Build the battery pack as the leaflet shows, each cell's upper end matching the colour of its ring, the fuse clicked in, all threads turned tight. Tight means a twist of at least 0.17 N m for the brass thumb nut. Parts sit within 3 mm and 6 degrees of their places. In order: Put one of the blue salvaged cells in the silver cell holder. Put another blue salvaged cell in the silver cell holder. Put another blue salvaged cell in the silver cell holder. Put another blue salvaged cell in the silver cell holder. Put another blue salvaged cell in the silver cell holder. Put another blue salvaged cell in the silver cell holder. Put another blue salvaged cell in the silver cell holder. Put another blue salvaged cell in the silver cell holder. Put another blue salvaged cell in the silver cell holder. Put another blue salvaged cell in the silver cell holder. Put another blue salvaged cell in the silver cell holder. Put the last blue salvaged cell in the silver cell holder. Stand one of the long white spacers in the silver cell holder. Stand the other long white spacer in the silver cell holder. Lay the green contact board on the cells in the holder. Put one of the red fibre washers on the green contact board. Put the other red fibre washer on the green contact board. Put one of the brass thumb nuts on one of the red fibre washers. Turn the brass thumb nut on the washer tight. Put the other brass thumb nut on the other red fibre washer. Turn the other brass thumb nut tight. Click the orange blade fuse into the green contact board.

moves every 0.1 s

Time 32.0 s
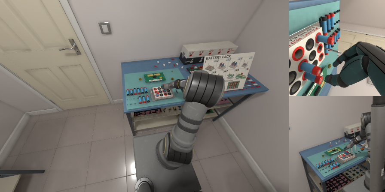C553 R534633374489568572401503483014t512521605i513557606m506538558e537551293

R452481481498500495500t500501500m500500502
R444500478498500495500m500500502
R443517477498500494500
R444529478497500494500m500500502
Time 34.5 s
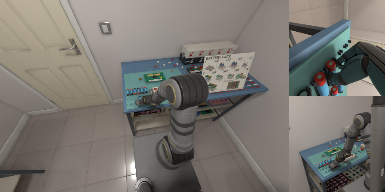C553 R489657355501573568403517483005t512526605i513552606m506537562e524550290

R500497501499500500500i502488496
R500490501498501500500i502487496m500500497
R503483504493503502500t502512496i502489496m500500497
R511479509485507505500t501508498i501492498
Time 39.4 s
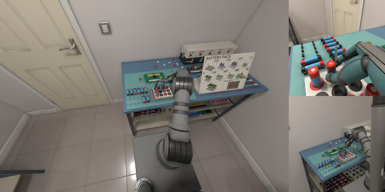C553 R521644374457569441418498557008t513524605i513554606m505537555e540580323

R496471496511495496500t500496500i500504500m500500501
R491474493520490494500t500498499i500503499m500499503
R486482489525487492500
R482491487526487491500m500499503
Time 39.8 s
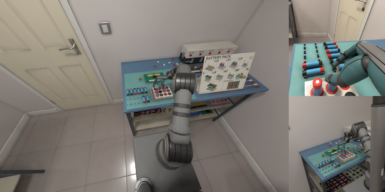C553 R519636372468583454412493548012t513522604i513557605m505536558e536568316

R481499486526487491500i500499500m500500502
R482505486527487491500i500499500m500500502
R483508486527486491500m500500502
R484510486526487491500
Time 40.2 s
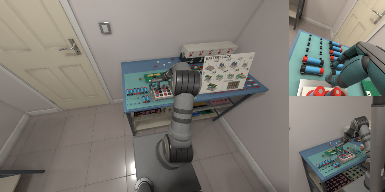C553 R513637368484597482405490529011t513522604i513557605m505535560e531558305

R484510486526487491500
R484511487526487492500m500501501
R484511487527487492500
R484511487527487492500m500501501
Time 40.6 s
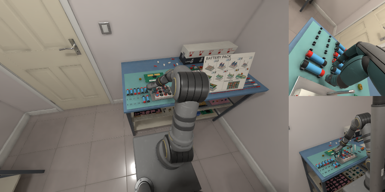C553 R507642364496599514401494509012t513522604i513557605m505536561e529551295

R484512486527487491500
R484513486526487491500
R484514486526487491500
R484514487526487491500
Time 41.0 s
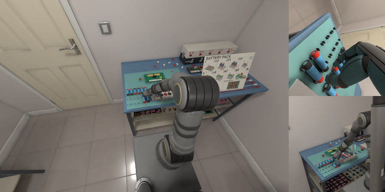C553 R501646360501590543400504494012t513522604i513557605m505536562e528548286

R486516488523488492500
R490517490518490494500
R495513495511494496500
hold
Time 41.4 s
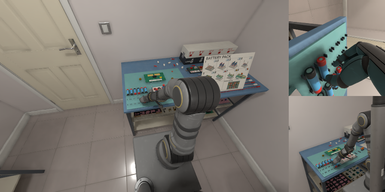C553 R496652357501574567403517483012t513522604i513557605m505536562e527548286

hold
R500499500
hold
R500503500
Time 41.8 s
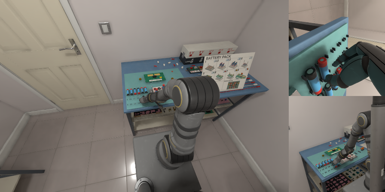C553 R496652356501573568403518482012t513522604i513557605m505536562e527548286

R500509501
R500513501499501500500
R500513500
R500510500500500500500t500504500i500495500
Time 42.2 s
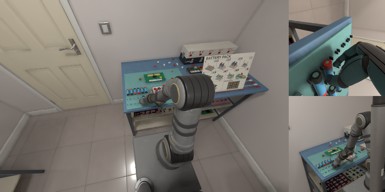C553 R496656356502574568403518483012t513522604i513557605m505536562e527549289

hold
R500501500501500500500i500495500
Rt500499500i501494500
Ri501494500
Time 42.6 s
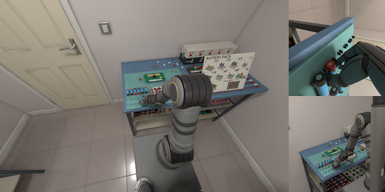C553 R496657356501573568403518483009t512523604i513553606m505536562e527549291

Ri501493500
Ri501493499
R501499501t501504499i501495498
R501494501t501510498i501493497m500500498
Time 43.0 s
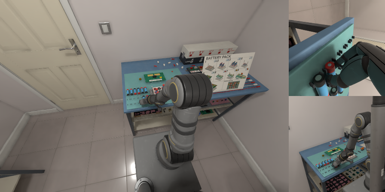C553 R496657356501573568403518483008t513521604i513549606m505536562e527549291

R501487501498501501500t501513497i502489496m500500497
R502477503491504504500t500509498i501492497
R503470506484508507500t500505499i500495498m500500497
R506465509478511508500t501506499i501495498
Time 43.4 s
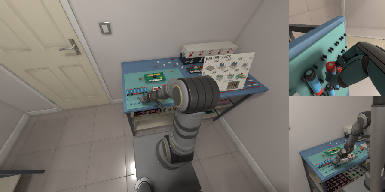C553 R496651357501578563402514485007t513523604i513549606m505537559e528547285

R508464511475513509500t501507499i501493498m500500497
R510464513474514509500t501508498
R511467514473515509500t500509498i501491497m500500497
R513470515473515509500t501510497i502490496
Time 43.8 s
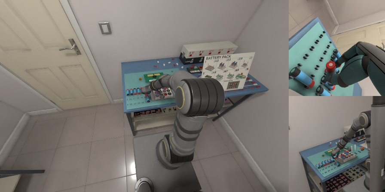C553 R499637361499595532400498502007t513523604i513549606m505537556e529547284

R515472517473514509500t501511497i502488496m500500498
R517475519473514509500i502489496m500501498
R518478521473514510500
R520483522473515510500
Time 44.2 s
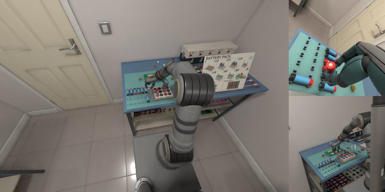C553 R505627366490599499403491522007t513523604i513549605m505538553e530551293

R522486524474515510500
R523489526474514510500
R524493527474514510500
R524500528474514510500
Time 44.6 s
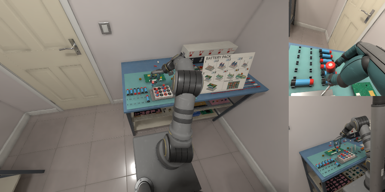C553 R513623374474591468410490543007t513523604i514549605m505538553e533560308

R524508526474514509500
R520520521474514509500e522543532
R514530514476513509500
R507534507483510507500
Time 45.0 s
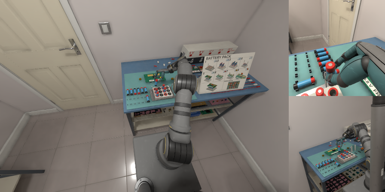C553 R520629382457573446420498561007t513523604i514549605m505538553e540576321

R503531503t501508498i501493498
R500520501498502501500t500505499i500496499
Rm500500501
Ri501495498m500499502
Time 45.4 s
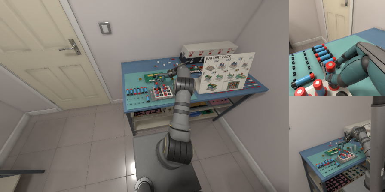C553 R520637382452567443423500564008t513523604i513550606m505538553e542582324

Ri501494498
hold
R499500500501500499500
R498502501503500497500
